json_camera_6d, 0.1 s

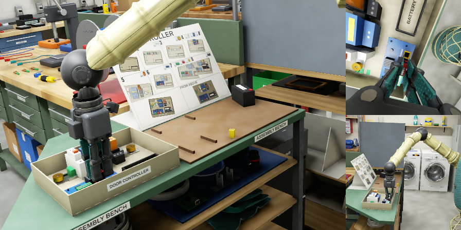R -165 122 921, 9 93 35, 63 22 -74, 11. Camera 487, -10 -93 -35
{"arm": {"position": [-0.165, 0.122, 0.921], "rotation": [0.768, -0.289, 0.571, 0.634, 0.217, -0.742], "gripper": 0.011}}

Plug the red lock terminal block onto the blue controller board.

{"arm": {"position": [-0.164, 0.126, 0.922], "rotation": [0.769, -0.288, 0.571, 0.633, 0.216, -0.744], "gripper": 0.000}}
